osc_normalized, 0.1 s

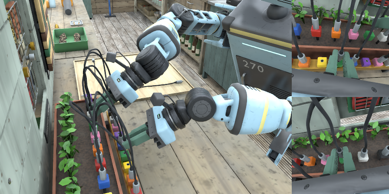R 818 -118 175, 78 -25 -57, -30 -95 1, 13. L 792 0 128, 71 -49 -51, -57 -82 -1, 13. Base. Camera 1084 432 577, -54 -66 -52, -77 63 0

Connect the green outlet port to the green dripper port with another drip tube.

[0.006, -0.010, -0.026, -0.001, 0.000, -0.014, 1.00, 0.005, -0.005, -0.027, 0.000, 0.000, 0.000, 1.00, 0.000, 0.000, 0.000]
